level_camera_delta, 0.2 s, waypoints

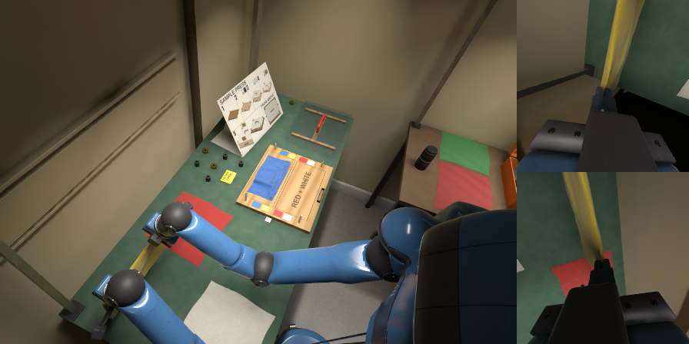R -240 879 465, -42 89 19, -81 -46 35, 3. L -316 881 283, -43 89 18, 81 47 -35, 3. Base. Camera 1069, 7 75 65, 100 -9 0

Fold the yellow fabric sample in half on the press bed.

R501501503500500500502 L501500501499499499497 B490452499
